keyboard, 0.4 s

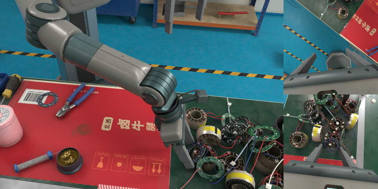R 139 661 437, 39 92 -5, -14 1 -99, 70. L 145 475 815, 0 100 0, -79 0 -61, 128. Camera 694, 1 71 71, 100 -1 0

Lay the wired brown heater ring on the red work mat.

R> a34 r10 w6 x4
